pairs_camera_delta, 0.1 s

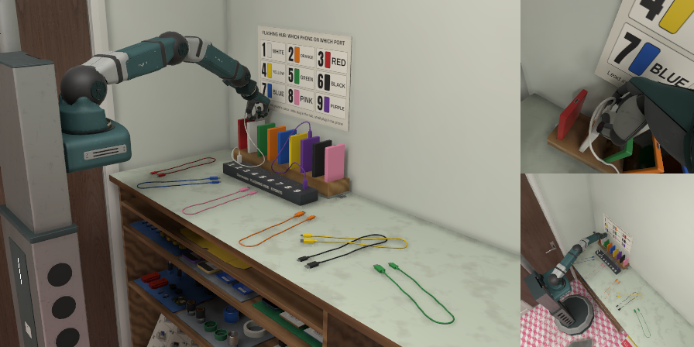R -13 -195 2368, -12 82 55, 81 -24 53, 1, tips 17 34 106, 19 56 108, 7 45 63. Base. Camera 732, -1 -95 -32

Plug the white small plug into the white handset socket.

position x=-1 y=+4 z=+2 rotation rx=+0.0 ry=-0.3 rz=-0.6 grip=-1 thumb thumb_x=+3 thumb_y=+16 thumb_z=-9 index index_x=+2 index_y=-15 index_z=-10 middle middle_x=+0 middle_y=+0 middle_z=+1 | base forward=+0 left=+0 turn_left=+0.0
